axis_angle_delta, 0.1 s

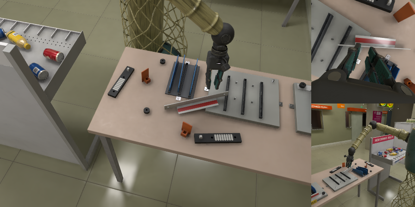R 841 -246 121, 21 -16 -96, -56 -83 2, 24. Base. Camera 1289 -841 990, -47 31 -83, 54 84 1

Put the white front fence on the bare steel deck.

position: -0.1 -1.7 -0.4; rotation: 0.16 0.22 -0.96 17.1
base: 0.0 0.0 0.0
